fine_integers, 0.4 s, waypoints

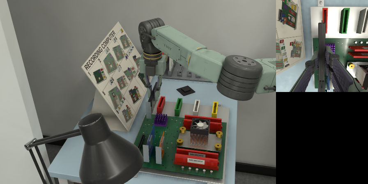R 753 15 134, 1 0 -100, -100 0 -1, 13. Base. Camera 509 1024 809, 24 -81 -54, -97 -25 -5
75327,1492,13379,-22206,22149,-97,1347,0,0,0

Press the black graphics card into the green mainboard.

76235,11682,12162,-22166,22095,-83,26,11,-7,1
